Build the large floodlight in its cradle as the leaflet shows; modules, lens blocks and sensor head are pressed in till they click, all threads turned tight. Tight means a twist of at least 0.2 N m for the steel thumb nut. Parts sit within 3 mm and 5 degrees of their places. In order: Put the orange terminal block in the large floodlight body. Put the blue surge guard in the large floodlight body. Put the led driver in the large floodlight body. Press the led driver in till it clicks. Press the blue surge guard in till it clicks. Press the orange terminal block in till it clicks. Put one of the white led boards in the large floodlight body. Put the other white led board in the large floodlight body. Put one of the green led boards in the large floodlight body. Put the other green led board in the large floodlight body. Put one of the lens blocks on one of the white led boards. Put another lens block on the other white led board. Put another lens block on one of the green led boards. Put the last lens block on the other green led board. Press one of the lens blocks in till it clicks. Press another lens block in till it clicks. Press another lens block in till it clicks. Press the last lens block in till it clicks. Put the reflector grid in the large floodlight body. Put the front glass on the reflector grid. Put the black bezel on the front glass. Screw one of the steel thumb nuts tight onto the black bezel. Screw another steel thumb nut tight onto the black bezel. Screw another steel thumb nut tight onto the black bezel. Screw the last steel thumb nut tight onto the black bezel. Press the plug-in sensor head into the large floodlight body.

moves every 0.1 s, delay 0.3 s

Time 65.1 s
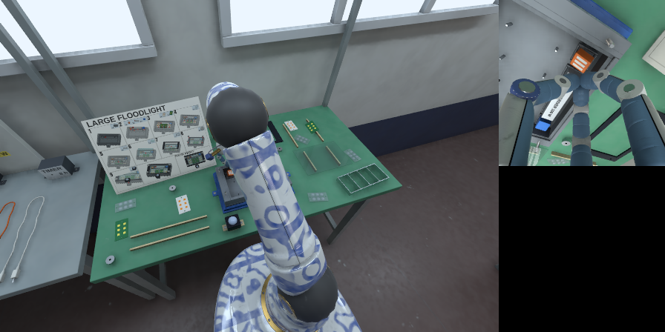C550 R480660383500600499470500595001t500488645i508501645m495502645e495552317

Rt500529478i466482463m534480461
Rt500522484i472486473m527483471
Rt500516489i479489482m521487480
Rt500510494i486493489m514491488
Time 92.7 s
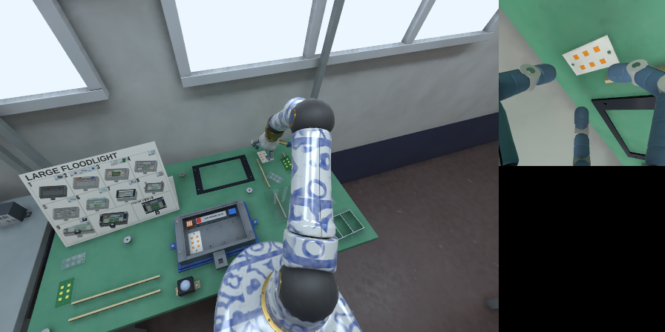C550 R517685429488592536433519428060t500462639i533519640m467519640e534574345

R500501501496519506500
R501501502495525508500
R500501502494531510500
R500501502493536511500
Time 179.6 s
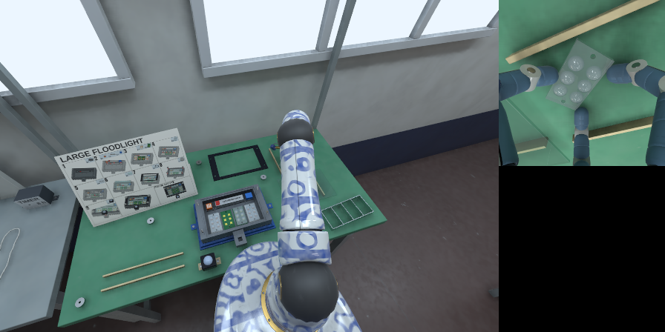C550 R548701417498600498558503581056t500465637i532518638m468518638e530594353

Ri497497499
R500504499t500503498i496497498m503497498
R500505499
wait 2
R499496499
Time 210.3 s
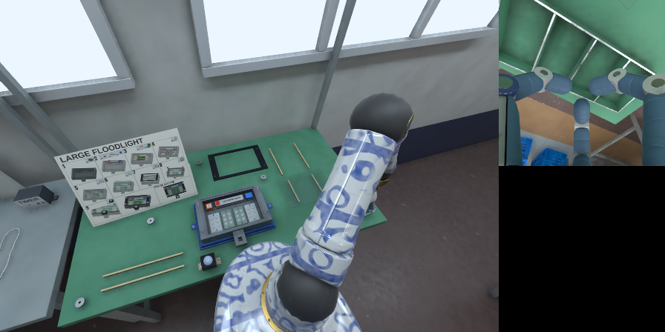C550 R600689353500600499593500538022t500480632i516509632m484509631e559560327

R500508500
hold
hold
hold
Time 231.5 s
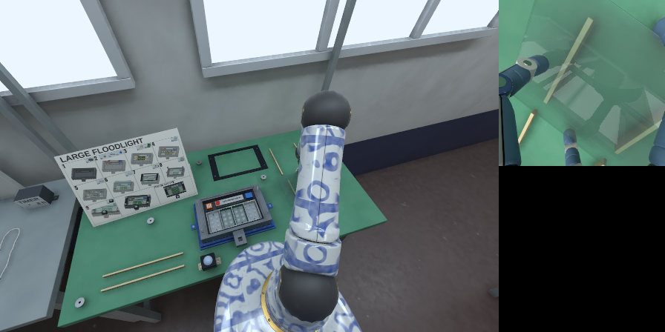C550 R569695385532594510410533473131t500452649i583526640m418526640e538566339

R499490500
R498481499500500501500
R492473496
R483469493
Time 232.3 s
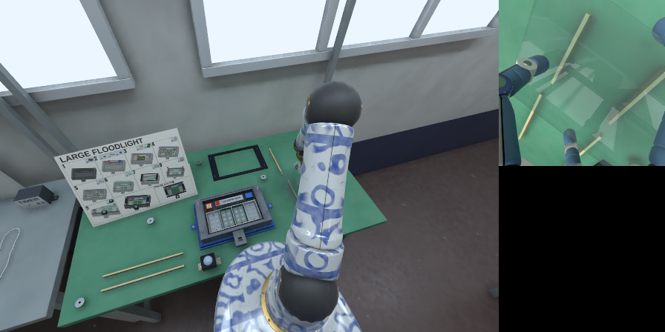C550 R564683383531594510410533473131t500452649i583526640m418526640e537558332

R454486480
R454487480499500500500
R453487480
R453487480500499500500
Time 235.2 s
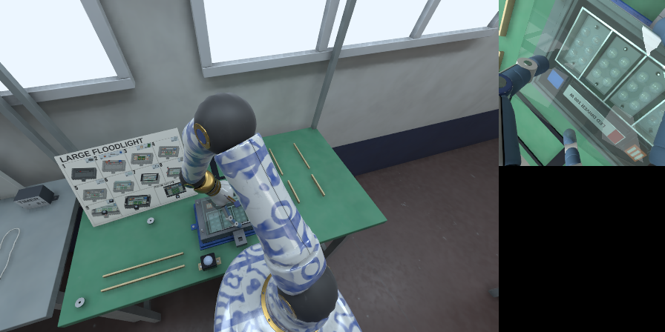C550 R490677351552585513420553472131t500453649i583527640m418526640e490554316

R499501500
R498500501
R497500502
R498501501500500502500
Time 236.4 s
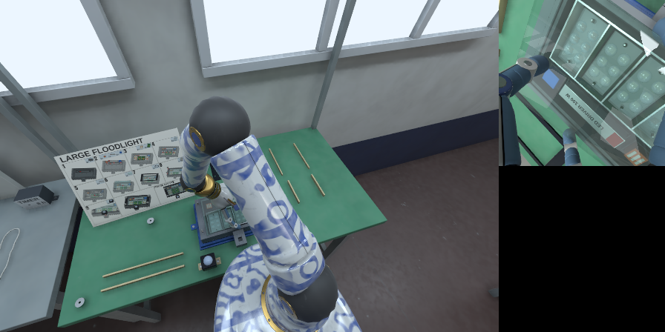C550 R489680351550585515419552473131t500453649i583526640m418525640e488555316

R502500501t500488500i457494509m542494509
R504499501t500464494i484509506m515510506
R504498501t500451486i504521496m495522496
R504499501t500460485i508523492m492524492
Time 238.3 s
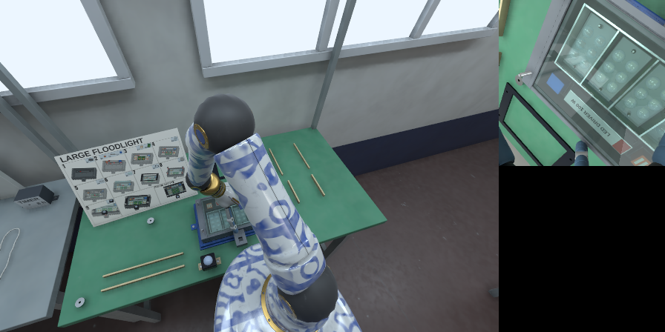C550 R493680352549586515418551473142t500397632i591553632m410551633e490554317

R500489500
R500482500i501500499m498501499
R500476500i502501499
R500481499
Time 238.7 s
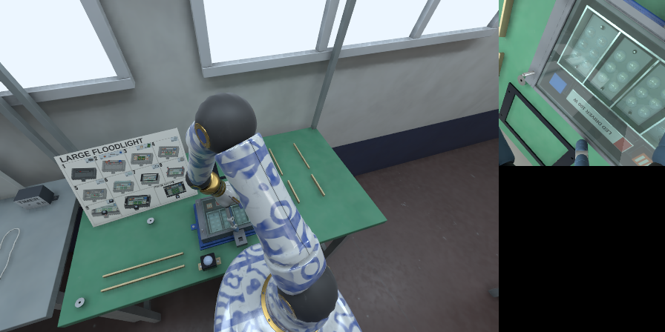C550 R493679352549586515418551473142t500397632i588551633m412551634e491553316

R500489500
hold
R500499500
hold
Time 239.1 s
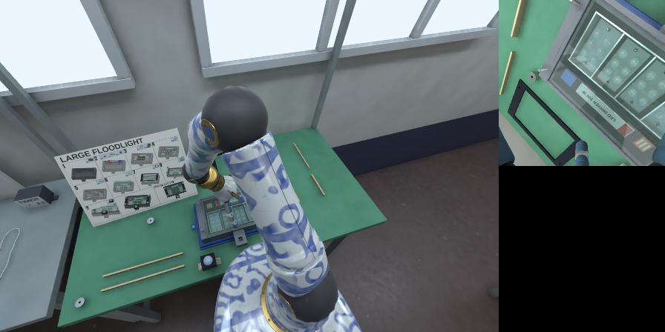C550 R493670352549586515419551473142t500397632i589551633m410552633e495548312

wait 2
Rt500503503i497499502m503499502
Rt500509508i492495507m509495507
Rt500516512i486492511m515492511
Rt500518512i484491512m516491512
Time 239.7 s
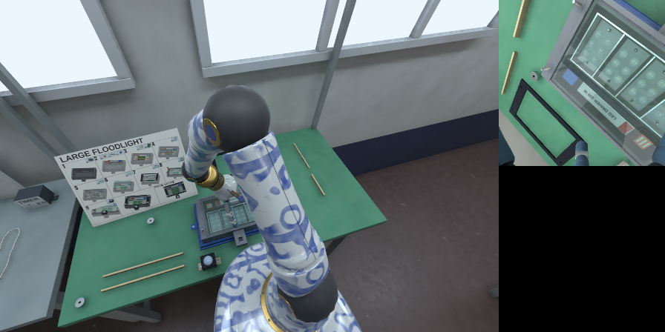C550 R493669352549586515419551473142t500397632i589551633m410552633e495548312

Ri488493508
hold
hold
hold
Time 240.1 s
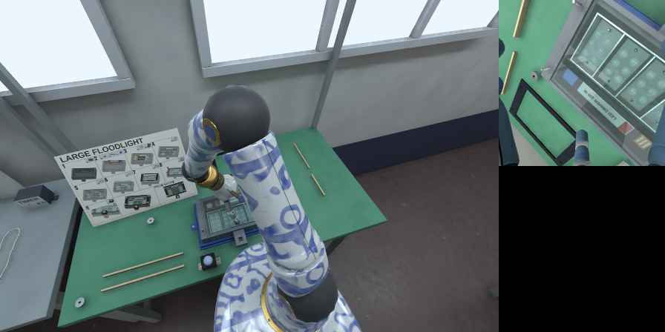C550 R493669352549586515419551473142t500414645i576544644m424544644e495548312

R503500508500500501500t500503500i497498500m503498500
R506501519499500502500t500508500i492495500m508495500
R510503531499500503500t500511500i489494500m510494500
R513504541499500505500t500510500i490494500m509494500
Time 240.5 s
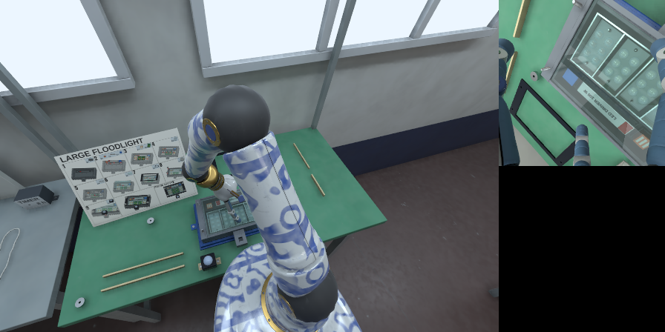C550 R493669353549586515419551473142t500418647i571541646m429541647e495548312

R516505550498500508500t500508500i490494500m509495500
R518505556497500511500t500506500i490494500m509495500
R520506560497500512500t500505500i490494500m509495500
R520506561497500513500t500506500i490494500m509495500
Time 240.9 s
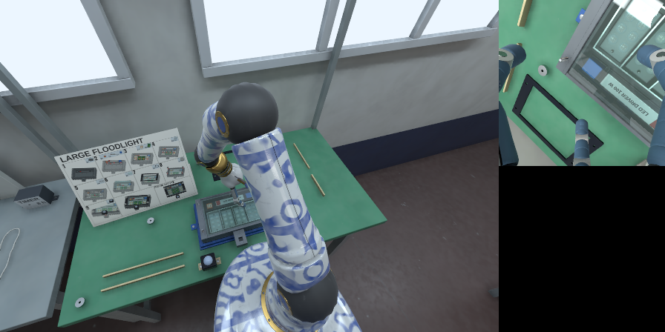C550 R497671367544589513415545472122t500430647i559534647m440535647e499550318

R520506560497501513500t500507500i490494500m509495500
R519506560498501513500t500508500i490494500m510494500
R518508557498500512500t500508500i489494497m510494500
R516510552498500511500t500508499i489494492m510494496
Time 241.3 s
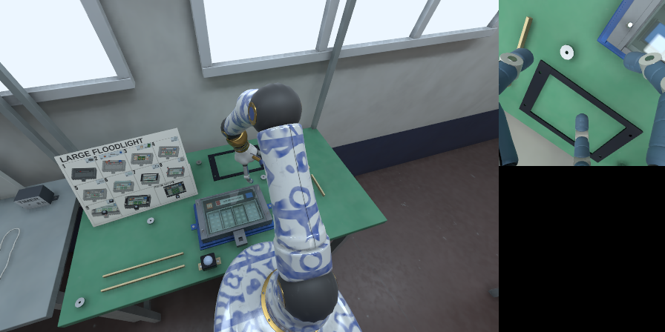C550 R504674393527596507409528471100t500438647i548527647m451529647e511558332

R513513543499500509500t500508499i489494488m510494491
R510515533500500506500t500508500i496498494m510494488
R505516520500500503500t500511496i497498495m504498494
R501516508500500502500t500512492m503498495
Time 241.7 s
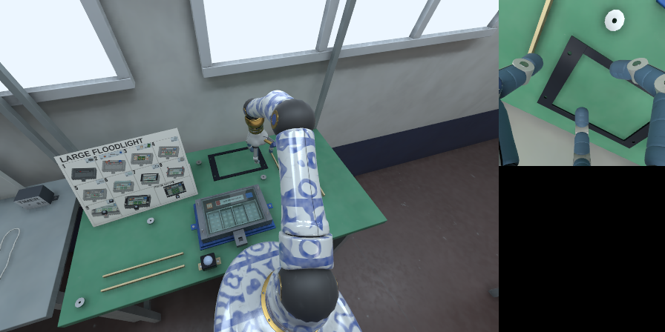C550 R511678417510599502405510471073t500448647i534519642m463521645e524575345

R500510502t500511490
R500503500t500504494i500500499
Rt500503496
Rt500502500i498499499m502499499
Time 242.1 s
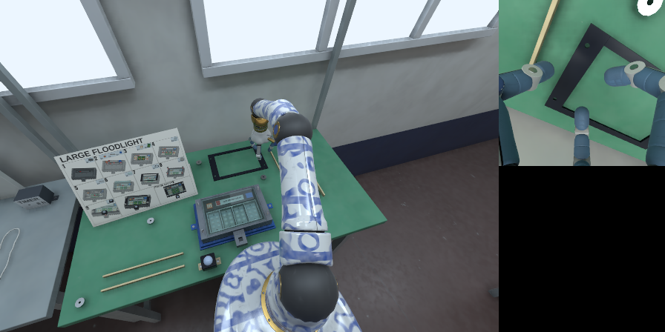C550 R513685424506600501404506471055t500462641i529517635m470517636e527588351

R500501500t500499501i500501500m500501500
R500506500t500501499i499500500m500501500
R499513500i501501501
R498521500t500502497i501500500
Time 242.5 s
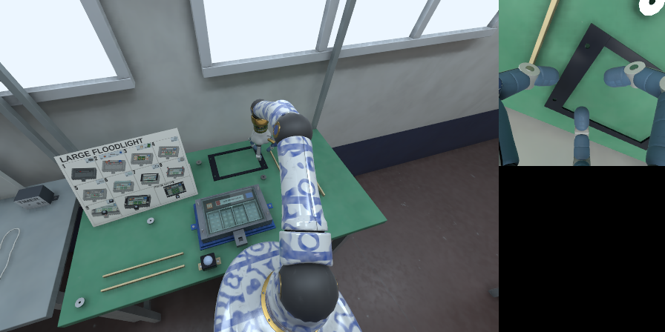C550 R513685424506600501404506471050t500466637i528516634m472516634e527588351

R498527500501500500500t500501499
R499526501
R499522500
R499516500
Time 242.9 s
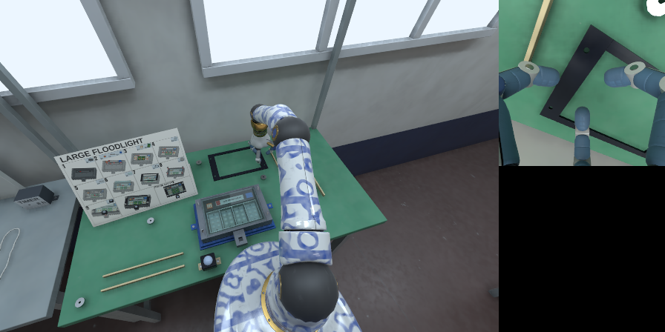C550 R513692424506600501404506471051t500467635i529517635m472517634e526592352

R500510500
hold
hold
R500505500t500502498i497498499m502498499
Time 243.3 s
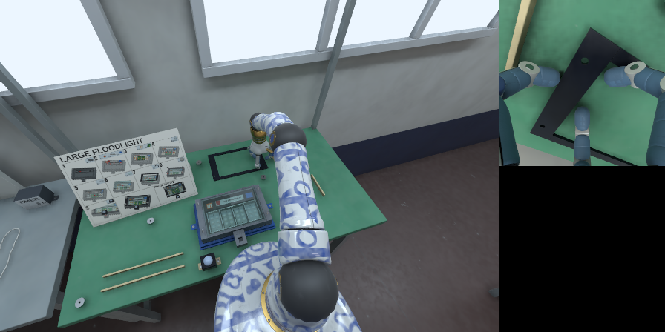C550 R512701424506600502404506471051t500467635i529517634m472517634e525598354

R501507500t500508498i492496499m507495499
R501507500t500506499i495497500m505497500
Rt500501499i497499499m503498499
Rt500500499i498499499m502499499
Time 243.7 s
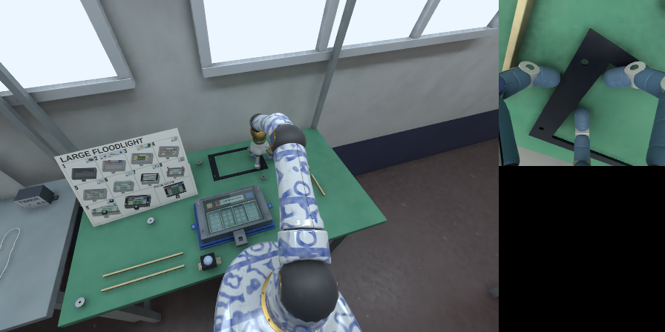C550 R512701424505600502404506471048t500468634i528516632m472516633e525599354

hold
Rt500504498i495497499m505497499
R501502500500501499500
R500499500500501498500t500504499i496497500
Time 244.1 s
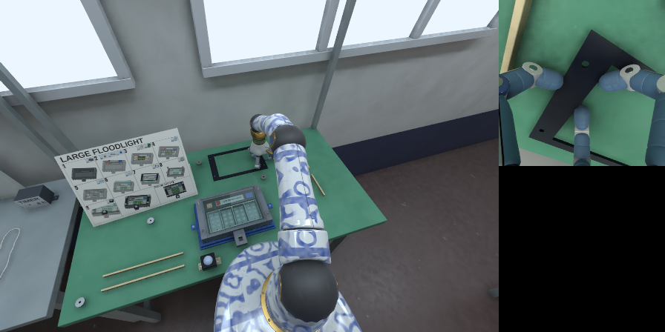C550 R512702424505600502404505471041t500470632i524514631m476514631e525600354

R500496500501501497500
R500493500501500496500
R499487500502500495500t500506498i497497499m503497499
R500484500502500494500i496496498m503496498
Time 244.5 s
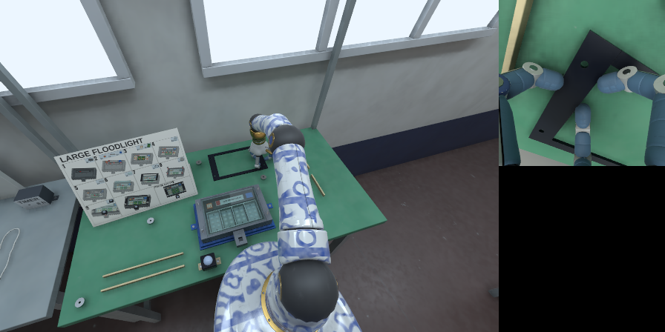C550 R512702424507600502404507472037t500471632i521513631m479514631e525600354

R507483500501500495500t500507497i495496498m504496498
R514486500501500496500t500508496i495495497m505495497
R522491500
R526497500
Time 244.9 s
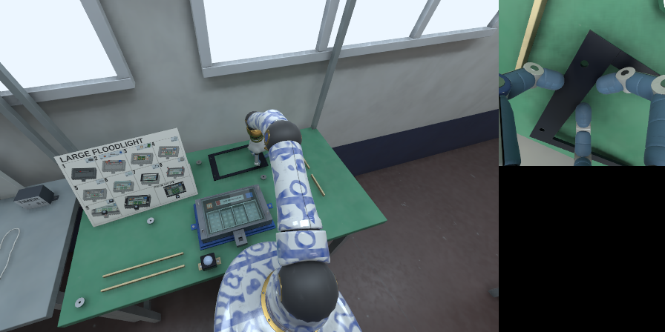C550 R513696424514599504405515472035t500471633i520513631m480514631e522595353

R527499501
R527499501
R527499500
R527500500
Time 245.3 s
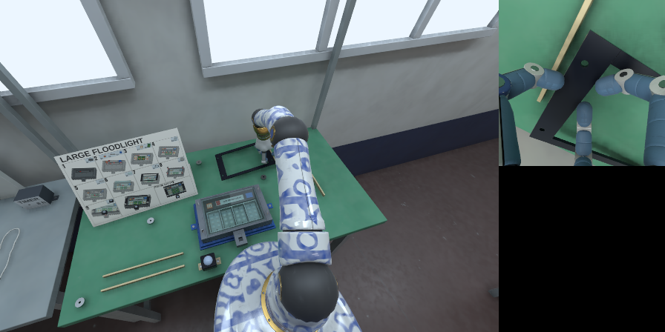C550 R523694424517598505405518472033t500472633i518514631m482514631e525591352

R527500501
R526500501
R524500500
R521502500
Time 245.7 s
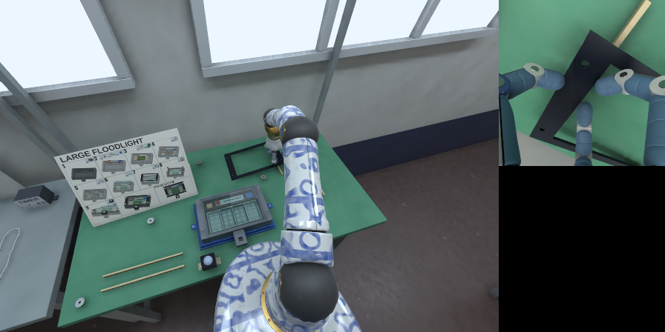C550 R534694425517598505405517472033t500472633i518514631m482514631e531591352

R514507500499500501500
R507510501499500503500
R503510501499500503500
R501507500499500502500
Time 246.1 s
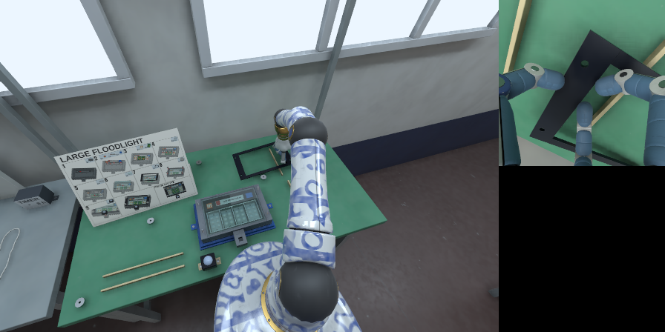C550 R544694425516599505405517472033t500472633i518514631m482514631e537592352

R500503499500500502500
hold
R500500500
hold
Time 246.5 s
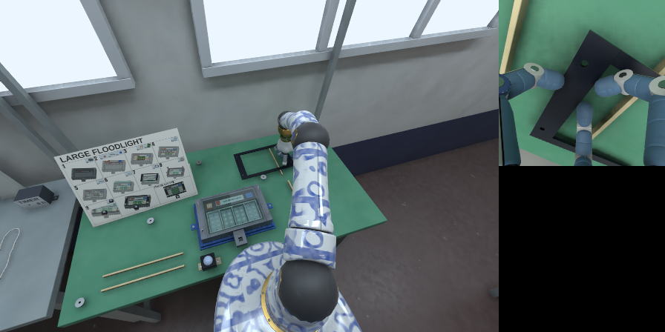C550 R545698425512599503405513472032t500471633i517513630m483513630e539596352

Rt500508497i498496499m502496499
Rt500505498i501498501m499498501
Rt500499500i508502504m492501504
Rt500495501i513504505m487504505
Rt500494502i514505506m487504505
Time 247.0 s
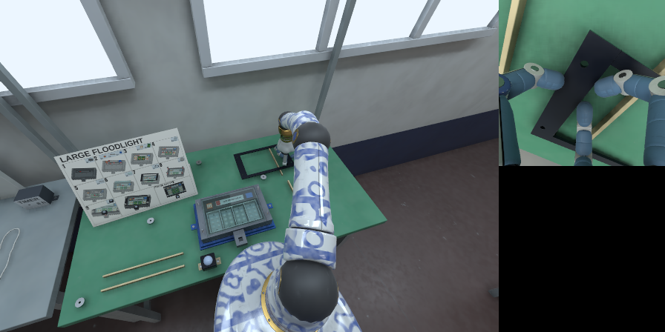C550 R545698425512599503405512472032t500472633i517513630m483513630e540596352

Ri511504504
Rt500498501i508503503
Ri507502502m499501500
Ri507502502
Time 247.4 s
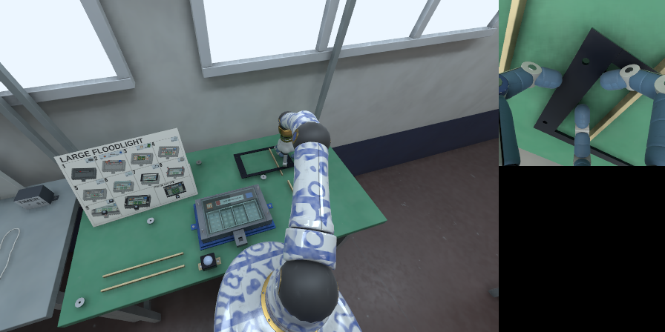C550 R545698425512599503405512472047t500468635i526516635m473516635e540596352

hold
Rt500499501i507502502
R500501499
R500500499
R500498499
R501495499i506503501
R501490499
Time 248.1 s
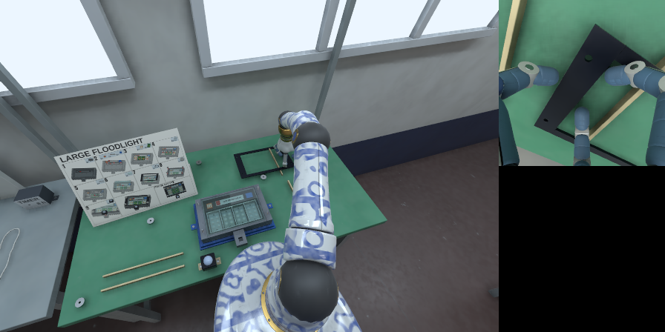C550 R545698425511599503405512472054t500465636i530517636m470518636e540596352

R500486500i501501500
R499481500i496499499
R500480500i495498499
R500486500
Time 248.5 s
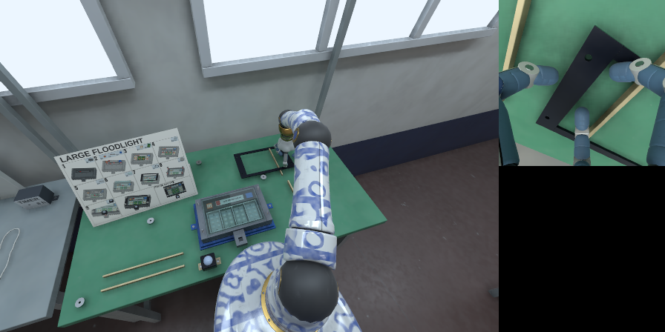C550 R545696425512599503405512472058t500465637i535519638m470518636e540594352

hold
hold
hold
B503503500
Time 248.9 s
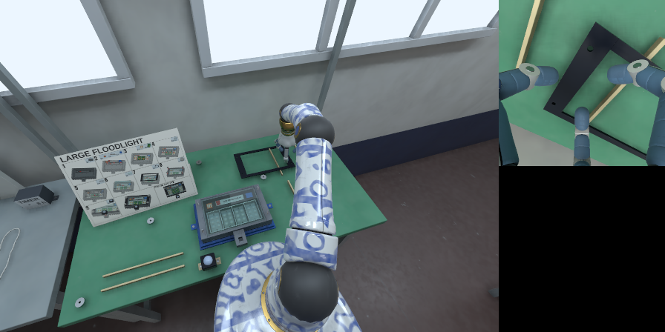C550 R545688425512599504405512472055t500465637i532518637m470518636e540589351

B510512500
B519524500
B525531500
B525530500
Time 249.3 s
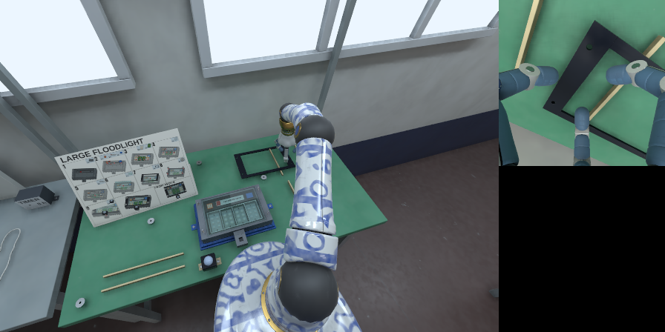C550 R545688425511599504405512472055t500465637i531518637m470518636e540590350

B519523500
B509511499
hold
hold
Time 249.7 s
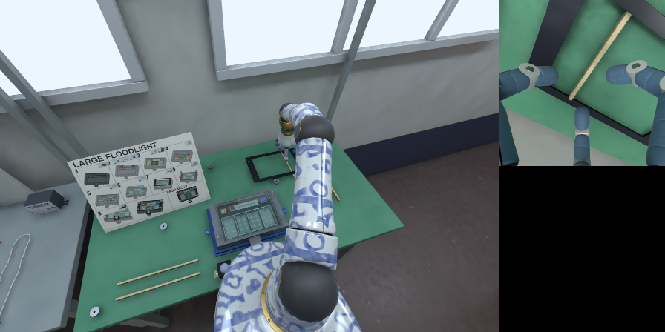C550 R545689425512599503405512472055t500465637i531518637m469518636e542589349

hold
hold
hold
hold
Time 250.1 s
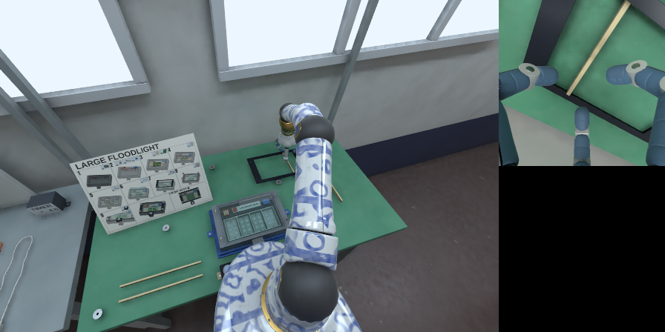C550 R545688425512599503405512472055t500465637i531518637m469518636e540590351

Rt500497501i501501501m498501501
Rt500481506i515509507m484509507
Rt500454504i540523506m460523506
Rt500437493i552530497m448530497
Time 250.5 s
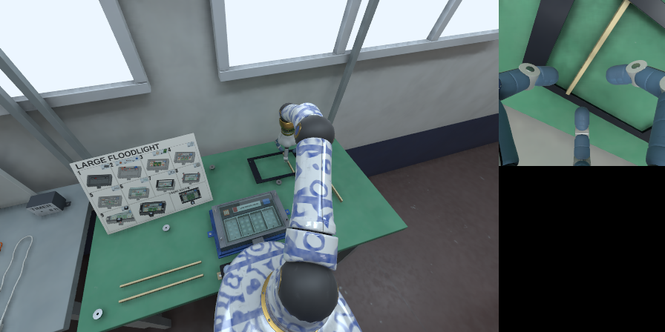C550 R545688425512599503405512472055t500465637i531518637m469518636e540590350

Rt500446485i546527488m454527488
Ri531518484m469518484
Rt500488492
hold
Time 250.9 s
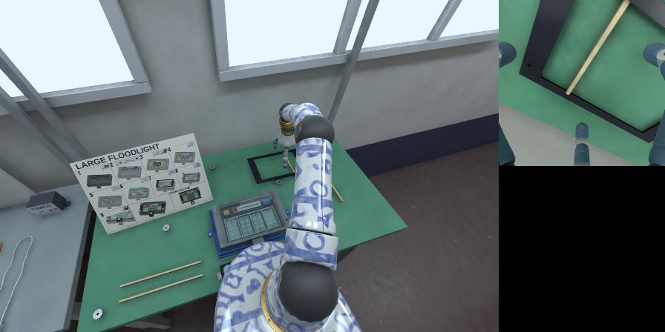C550 R545688425512599503405512472142t500411639i573542642m427543642e540590350

Ri502501498
R498499499500501500500t500505504i495497503m505497504
R494498498500504500500t500511509i490494507m511493508
R491497498501509501500t500512509i489494507m511493508
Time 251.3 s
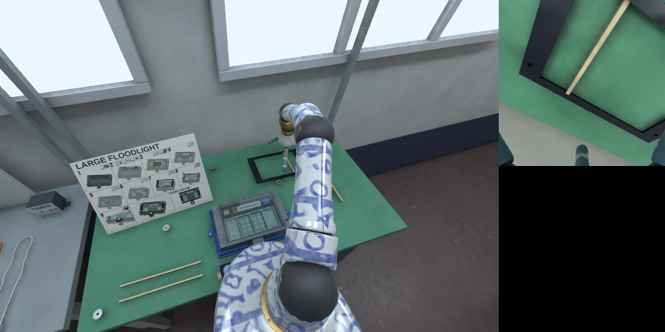C550 R545688425512599503405512472142t500391627i595555629m406555629e540590350

R491497498501517502500t500511508i490494508m510494507
R492498498501526503500t500512509i490494508m509495507
R493498499501533503500t500511508i490494508m510494508
R493497499501537503500t500511507i489494508m509495507
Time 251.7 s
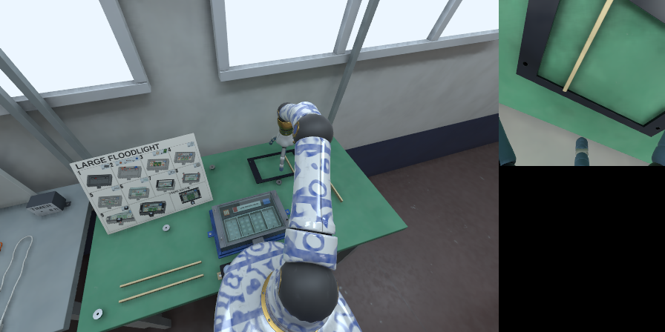C550 R542688425511599503402511482142t500401636i586550636m415549637e539588350

R493498498500538503500t500511504i489494505m510494505
R494498498500539502500t500509502i490494503m508496503
R493498498500539502500t500507501i496497501m504498501
R492497499500537501500i498498500m504498500
